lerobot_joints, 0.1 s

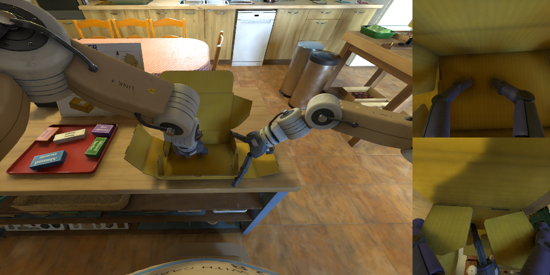R joints 78 37 -88 95 -48 13 -34, 414 -78 23, 1 70 -72, -100 -2 -3, 126, tips 0 -102 126, 0 102 129. L joints 111 -7 -122 96 -59 -6 -78, 435 53 19, 38 0 -92, 0 -100 -1, 34, tips 0 26 146, 0 -25 146. Torso joints 466. Base. Head 0 48. Camera 100 -3 484, 67 0 -75, 0 -100 0
{"right_j1.pos": 77.9, "right_j2.pos": 37.3, "right_j3.pos": -87.6, "right_j4.pos": 95.1, "right_j5.pos": -47.7, "right_j6.pos": 12.7, "right_j7.pos": -34.1, "right_grip.pos": 100, "right_thumb_x.pos": 0.0, "right_thumb_y.pos": -101.5, "right_thumb_z.pos": 126.2, "right_index_x.pos": 0.0, "right_index_y.pos": 101.8, "right_index_z.pos": 128.8, "left_j1.pos": 110.9, "left_j2.pos": -6.9, "left_j3.pos": -121.8, "left_j4.pos": 96.1, "left_j5.pos": -59.2, "left_j6.pos": -6.4, "left_j7.pos": -78.0, "left_grip.pos": 27, "left_thumb_x.pos": 0.0, "left_thumb_y.pos": 25.6, "left_thumb_z.pos": 145.6, "left_index_x.pos": 0.0, "left_index_y.pos": -25.2, "left_index_z.pos": 146.5, "t1.pos": 466.0, "forward.pos": 0.0, "left.pos": 0.0, "turn_left.pos": 0.0, "pan.pos": 0.0, "tilt.pos": 48.1}

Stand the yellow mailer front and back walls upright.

{"right_j1.pos": 79.4, "right_j2.pos": 34.5, "right_j3.pos": -86.9, "right_j4.pos": 87.1, "right_j5.pos": -50.7, "right_j6.pos": 22.5, "right_j7.pos": -32.7, "right_grip.pos": 100, "right_thumb_x.pos": 0.0, "right_thumb_y.pos": -101.1, "right_thumb_z.pos": 126.7, "right_index_x.pos": 0.0, "right_index_y.pos": 102.0, "right_index_z.pos": 128.6, "left_j1.pos": 109.5, "left_j2.pos": -7.1, "left_j3.pos": -122.6, "left_j4.pos": 95.3, "left_j5.pos": -58.3, "left_j6.pos": -6.8, "left_j7.pos": -78.6, "left_grip.pos": 26, "left_thumb_x.pos": 0.0, "left_thumb_y.pos": 26.1, "left_thumb_z.pos": 146.1, "left_index_x.pos": 0.0, "left_index_y.pos": -22.6, "left_index_z.pos": 148.4, "t1.pos": 465.4, "forward.pos": 0.1, "left.pos": -0.1, "turn_left.pos": 0.0, "pan.pos": 0.0, "tilt.pos": 48.0}
